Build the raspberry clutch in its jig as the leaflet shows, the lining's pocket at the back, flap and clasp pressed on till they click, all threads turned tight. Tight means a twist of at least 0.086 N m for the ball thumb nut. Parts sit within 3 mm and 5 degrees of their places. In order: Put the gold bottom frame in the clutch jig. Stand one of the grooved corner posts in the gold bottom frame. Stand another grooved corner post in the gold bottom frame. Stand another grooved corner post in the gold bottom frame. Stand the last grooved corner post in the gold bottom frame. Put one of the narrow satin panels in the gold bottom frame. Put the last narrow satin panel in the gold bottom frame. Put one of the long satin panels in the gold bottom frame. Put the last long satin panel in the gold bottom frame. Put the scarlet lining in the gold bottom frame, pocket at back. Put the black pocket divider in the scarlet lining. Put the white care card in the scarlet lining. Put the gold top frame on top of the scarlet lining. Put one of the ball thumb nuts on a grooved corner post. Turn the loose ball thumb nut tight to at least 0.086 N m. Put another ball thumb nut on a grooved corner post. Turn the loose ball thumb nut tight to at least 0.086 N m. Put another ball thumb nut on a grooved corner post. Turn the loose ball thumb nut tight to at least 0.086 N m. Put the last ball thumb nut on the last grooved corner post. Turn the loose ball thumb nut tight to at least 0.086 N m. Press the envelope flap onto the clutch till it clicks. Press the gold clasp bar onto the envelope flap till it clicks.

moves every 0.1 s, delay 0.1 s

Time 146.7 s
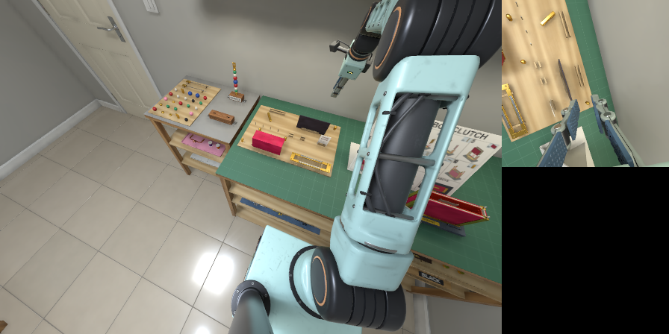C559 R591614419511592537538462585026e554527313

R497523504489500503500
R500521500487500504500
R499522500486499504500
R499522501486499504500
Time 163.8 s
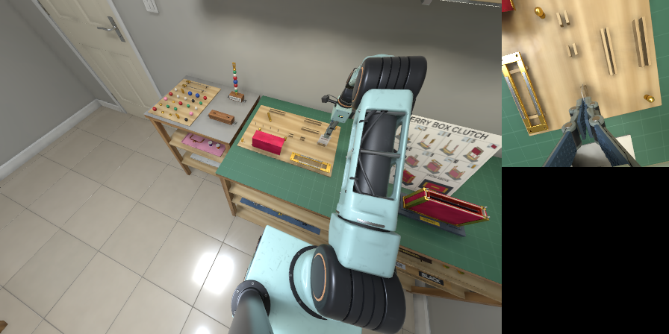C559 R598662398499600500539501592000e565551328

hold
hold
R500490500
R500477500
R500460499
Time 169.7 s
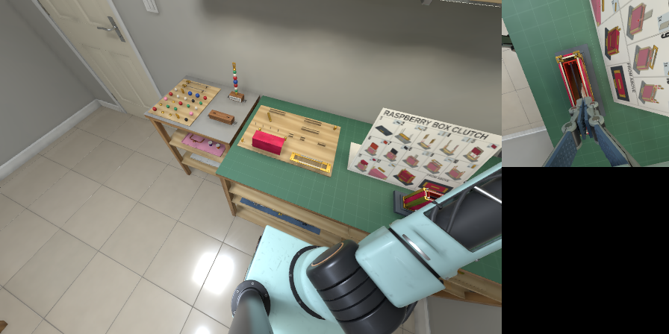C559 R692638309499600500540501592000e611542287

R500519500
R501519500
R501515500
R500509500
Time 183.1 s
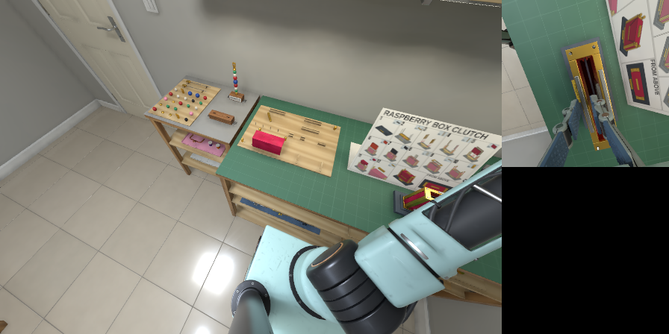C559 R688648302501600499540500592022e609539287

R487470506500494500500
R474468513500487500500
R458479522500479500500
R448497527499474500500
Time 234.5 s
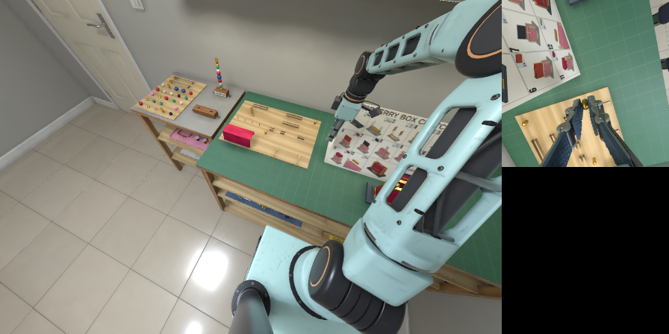C559 R587636373501600500456500410013e572520299

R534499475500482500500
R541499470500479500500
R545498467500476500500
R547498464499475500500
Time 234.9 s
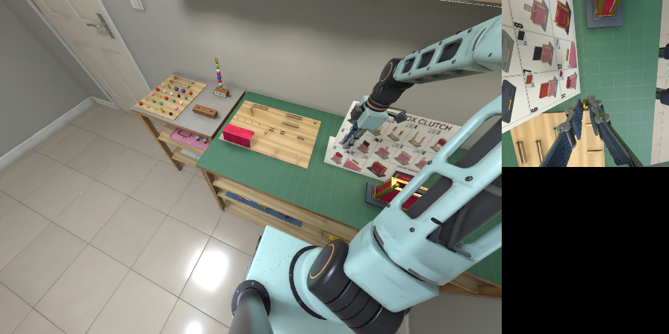C559 R603636361501600500484501401013e578518292

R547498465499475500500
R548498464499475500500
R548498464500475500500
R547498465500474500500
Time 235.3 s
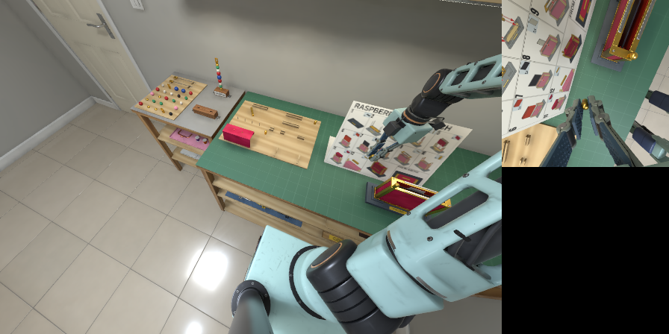C559 R626635344500600500525500403013e589517279

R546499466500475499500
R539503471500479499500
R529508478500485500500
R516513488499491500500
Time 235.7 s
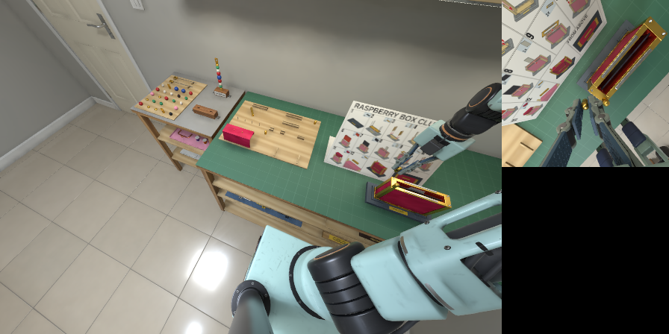C559 R642635333500600501552500415013e595519272

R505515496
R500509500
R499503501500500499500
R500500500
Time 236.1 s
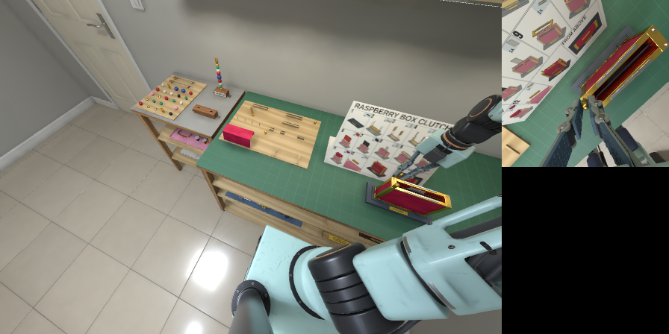C559 R644640330500600500556500417013e599522272

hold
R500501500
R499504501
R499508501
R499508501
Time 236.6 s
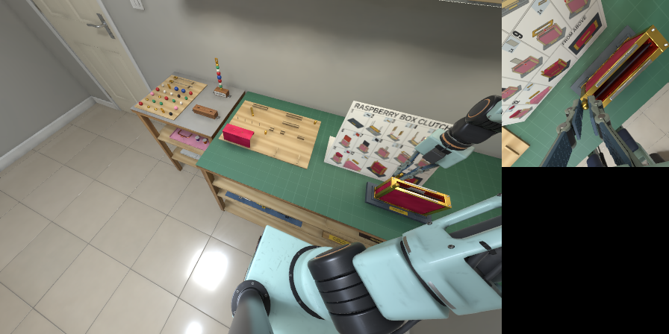C559 R644641331501600500556500417013e599522272

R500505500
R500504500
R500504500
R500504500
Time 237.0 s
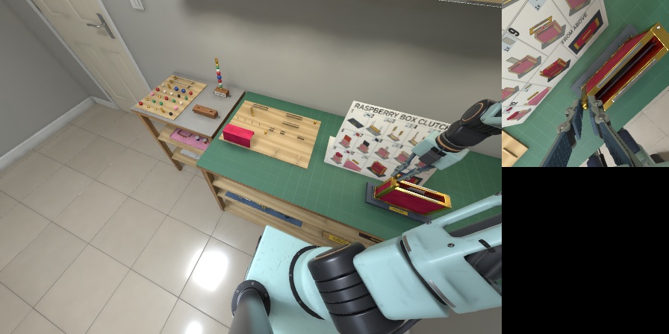C559 R644644331501600500556500417013e600523273

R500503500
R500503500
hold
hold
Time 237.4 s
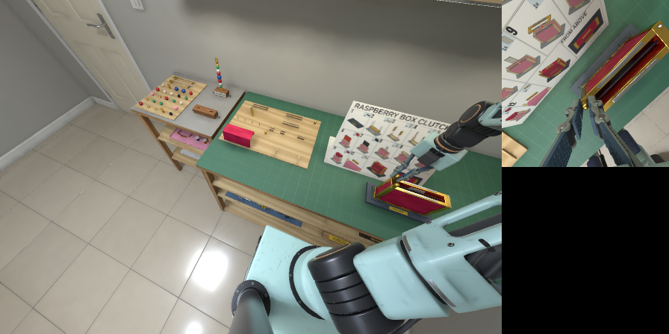C559 R644644331501600500556500417013e600523273

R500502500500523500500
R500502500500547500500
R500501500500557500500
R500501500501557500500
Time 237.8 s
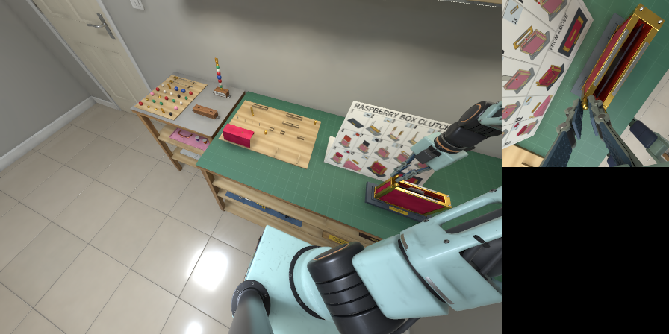C559 R644644331501600500516500401013e597522277

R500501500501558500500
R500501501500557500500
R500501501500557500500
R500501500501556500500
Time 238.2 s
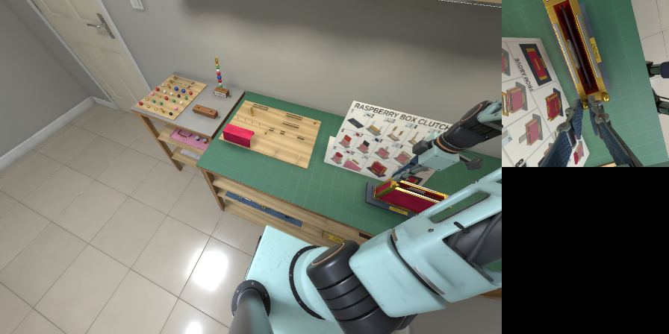C559 R644644331500600500444500417013e594521281

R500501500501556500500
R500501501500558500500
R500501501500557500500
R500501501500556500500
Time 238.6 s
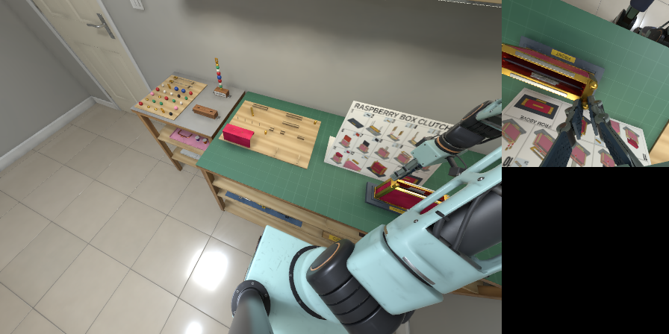C559 R644644331500600500401501488013e589521286

R500501501500557500500
R499501501500556500500
R499501501501556500500
R499501501501556500500
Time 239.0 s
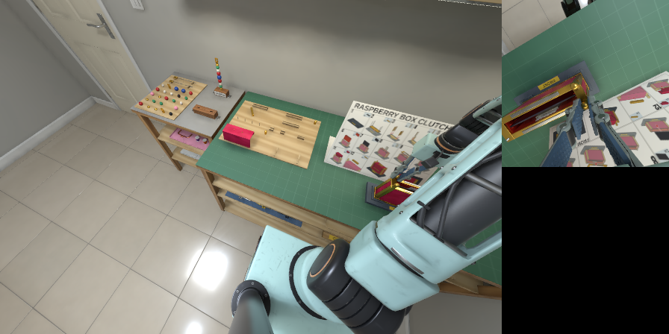C559 R644644331501600500426501567013e585521291

R499501501500557500500
R499501501500558501500
R499501501501556501500e488506516
R499502501501557500500
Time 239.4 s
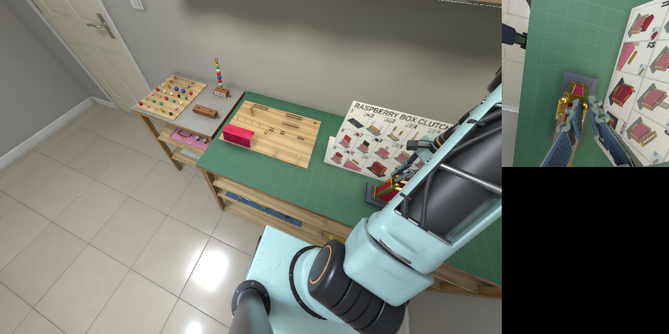C559 R644644330501600500512500599013e579523299

R499502502500557500500
R499502502500557500500
R499501501500556500500
R499501501501557500500
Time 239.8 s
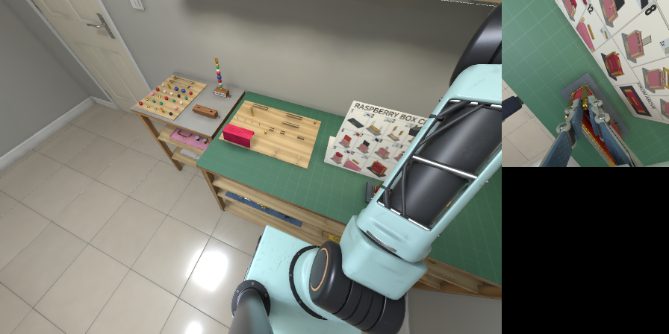C559 R644644331501600500583500556013e574526306

R499501501501556500500
R499500502500556500500
R499500502500557501500
R499499502500557501500
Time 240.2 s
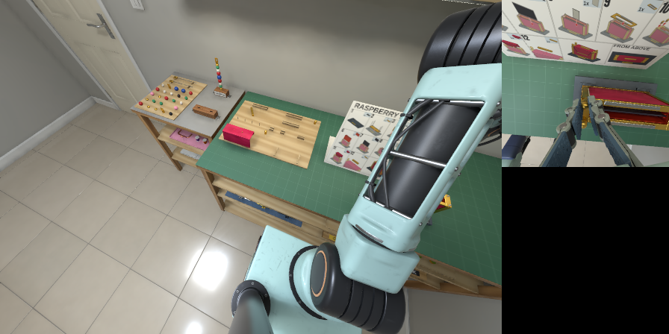C559 R644644330501600500599499485013e570529310

R499499501501556501500
R499499501501553500500
R499499501500533500500
R499499501500512501500
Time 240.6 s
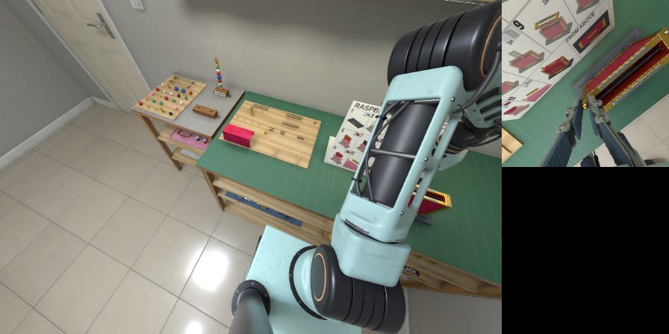C559 R644644330501600500556499417013e566534316

hold
hold
R499499501500499500510
R499499501500499500509
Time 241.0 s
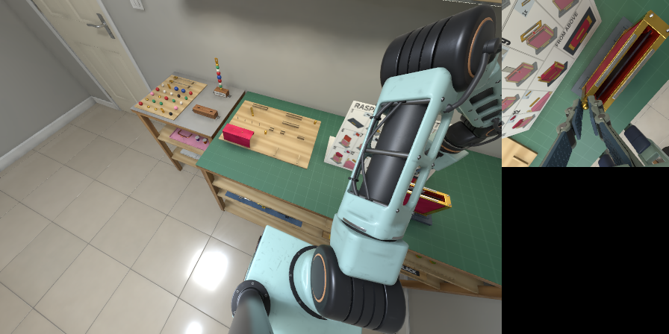C559 R644644330501600500546499411013e566534317

hold
hold
R500500499500487500500
R500501499500464500500
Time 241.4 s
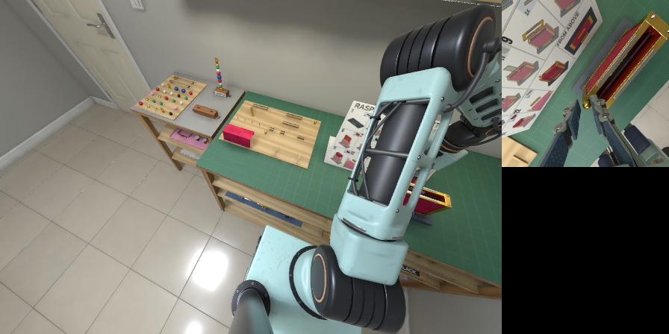C559 R644644331501600500547499412022e566534317

R501501499500448500500
R501501500500443500500
R500500500500442500500e509490487
R500499500500442499500
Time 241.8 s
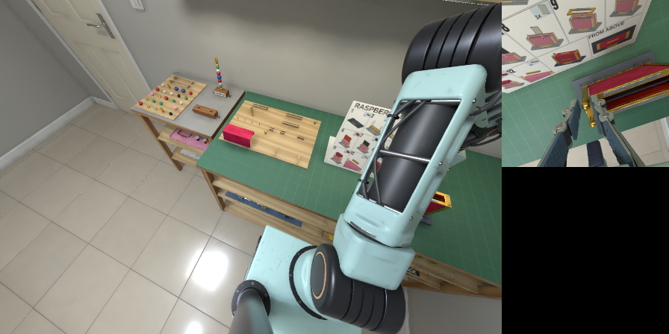C559 R644644331501600500592499461022e570530311

R500500499500442499500
R500500499500443500500
R500500500500443500500
R500499500500442500500
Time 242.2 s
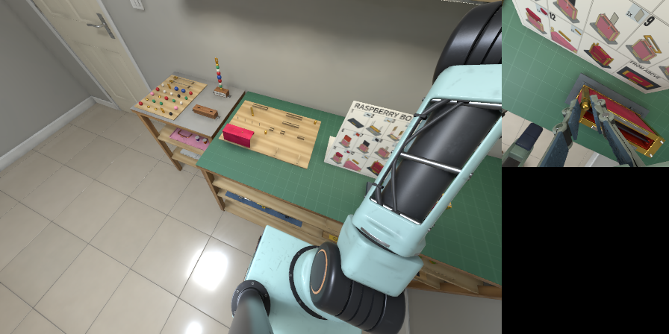C559 R644645331501600500589499545022e574526305

R500499500500443500500
R501500500500442499500
R501500500500441499500
R500500500499441500500
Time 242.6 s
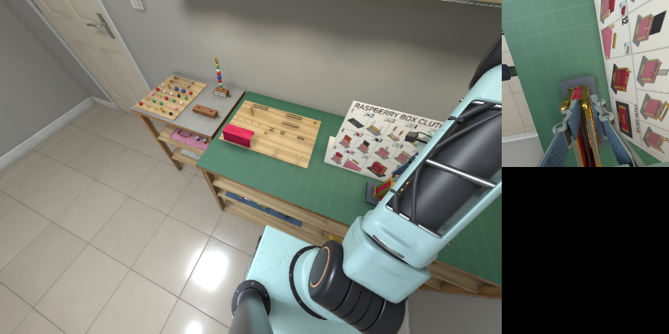C559 R644644331501600500523500597022e579523299

R500500500499442500500
R500500500500443500500
R500499499500443500500
R500500499499442500500
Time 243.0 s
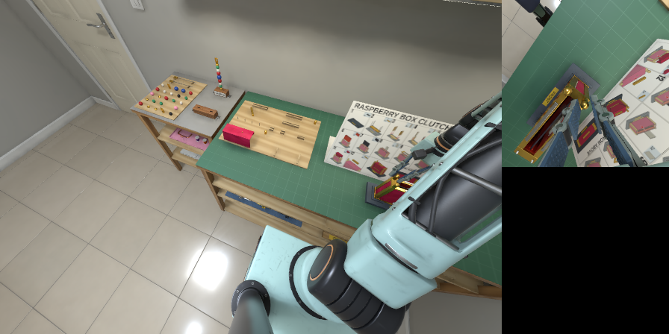C559 R644644331501600500440500580022e584521293

R500500500499442500500
R500500500500442500500
R500500500500442500500
R500500500500441500500
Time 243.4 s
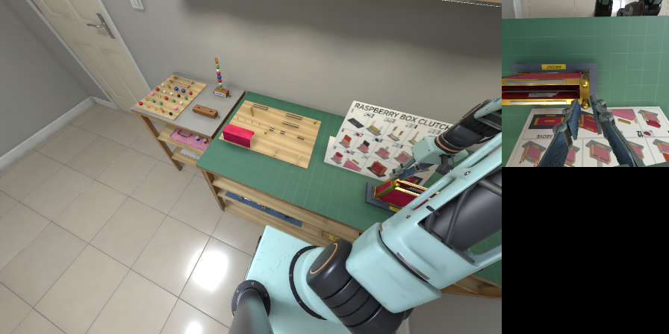C559 R644644331501600500400501505022e588521287

R500500500499442500500
R500500499499443500500
R500500500500443500500
R500500500500442500500
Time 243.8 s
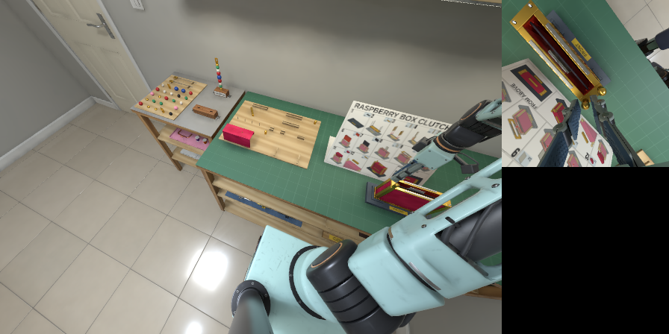C559 R644644331501600500432500426022e593521281

R500501500499441500500
R500501500499441500500
R500500499500442501500
R500500499500443501500
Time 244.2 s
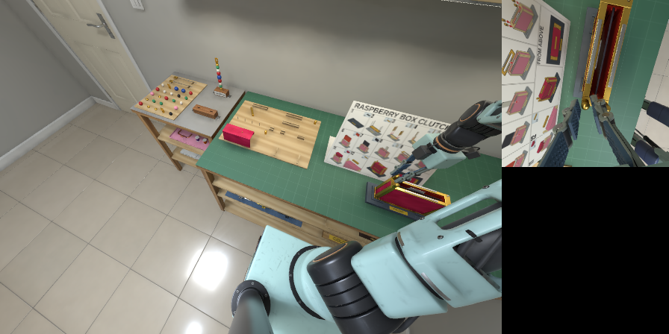C559 R644644331501600500514500401022e598522276

R501500500500456500478
R500500500500478500500
R500500500
hold
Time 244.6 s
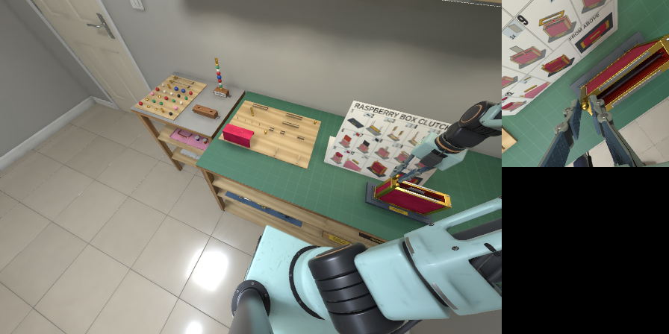C559 R644644331501600500569500428015e602524271

hold
hold
hold
hold
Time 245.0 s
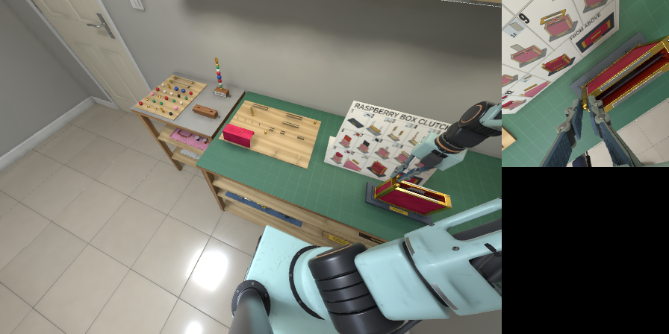C559 R644644331501600500569500428013e602524271

R500500500500525500500
R500500500500549500500
R500500500500557500500
R500500500501557499500
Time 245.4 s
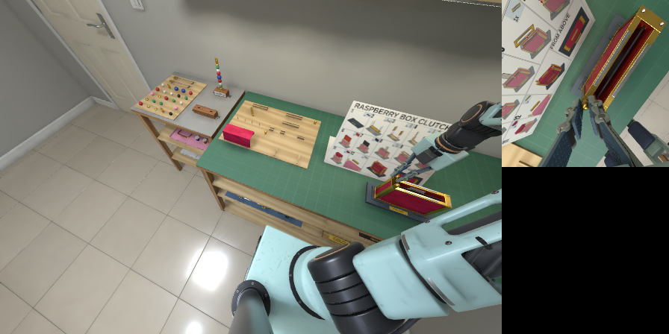C559 R644644330500600500519500402013e599522275

R500500501501559499500
R500500501500558500500
R500500501500558500500
R499500500501558500500
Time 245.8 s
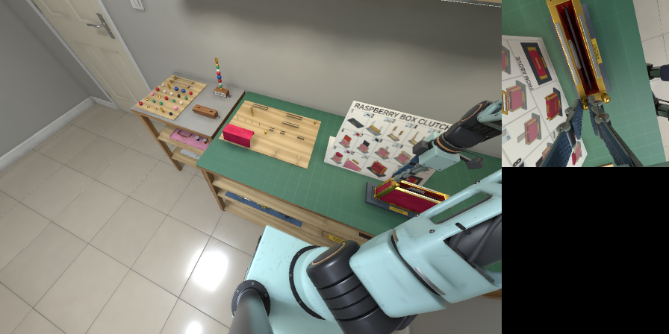C559 R644644331501600500437500422013e594521281

R499500501501559500500
R500500501500559500500
R500500501500558500500
R500500501501558500500
